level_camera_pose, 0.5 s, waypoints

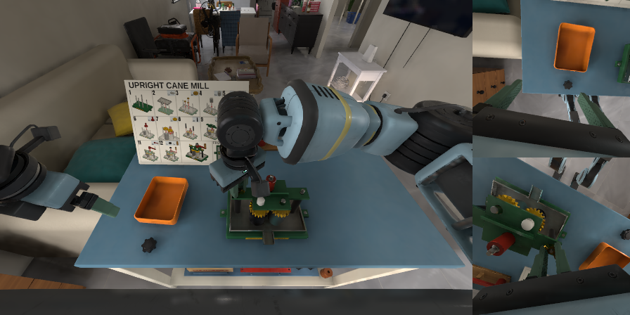R 5 366 221, 0 100 1, -79 1 -61, 15. L -311 327 159, 2 99 16, 98 1 -18, 110. Base. Head 0 48. Camera 512, 0 74 67, 100 0 0
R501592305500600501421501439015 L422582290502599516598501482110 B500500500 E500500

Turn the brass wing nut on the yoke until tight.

R501592305500600501400500506000
